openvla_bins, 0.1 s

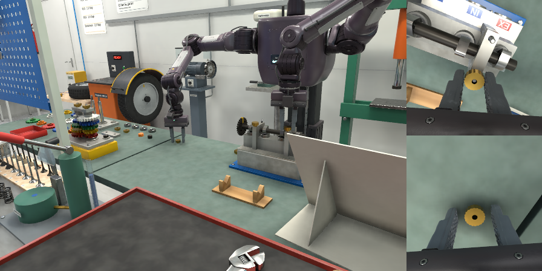R -122 22 1459, 5 95 32, -99 1 14, 42. L 286 -31 1015, 5 95 32, 93 7 -35, 25. Base. Camera 1360, -5 -95 -32

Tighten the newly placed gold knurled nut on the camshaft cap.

128 128 128 128 128 128 97 128 128 128 127 108 121 88 128 128 128
